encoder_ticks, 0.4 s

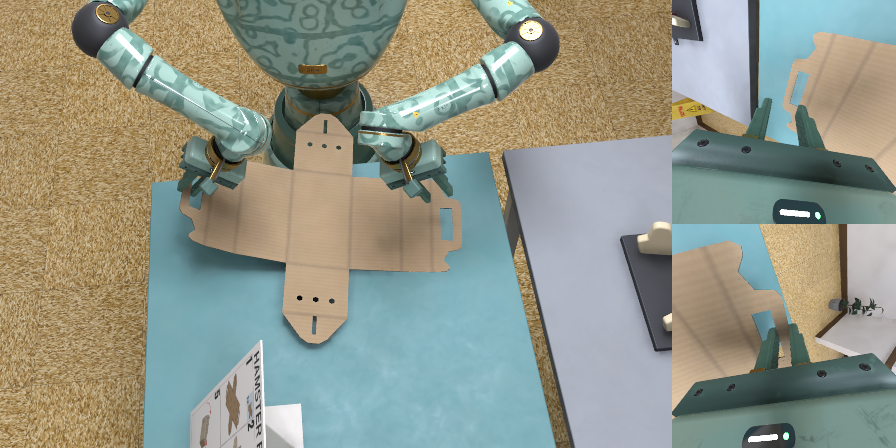R joints 107 19 -122 97 -134 120 34, 467 -213 945, 0 -61 -80, 0 -80 61, 16. L joints 94 35 -103 103 121 -131 -63, 465 249 936, 0 49 -87, 0 -87 -49, 34. Torso joints 331. Base. Camera 1419 152 2285, -55 -5 -84, -4 100 -4
3267,2268,663,3151,525,3410,2440,16,3118,2442,877,3215,3428,558,1326,34,331,0,0,2048

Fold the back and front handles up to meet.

3160,2442,747,3191,522,3222,2460,9,2961,2578,1057,3240,3286,708,1120,34,332,0,0,2048
